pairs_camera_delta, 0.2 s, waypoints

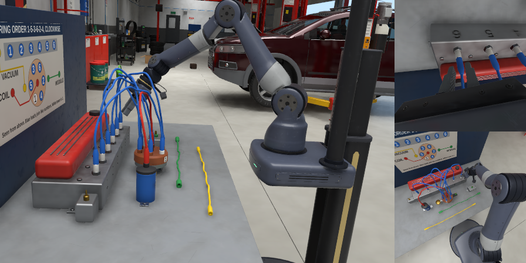R -278 -78 1411, -58 81 0, 39 28 -88, 23. Base. Camera 1293, 6 -96 -27

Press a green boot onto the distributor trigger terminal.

position x=+63 y=-39 z=-12 rotation rx=+1.1 ry=+12.7 rz=-4.0 | base forward=+0 left=+0 turn_left=+0.0
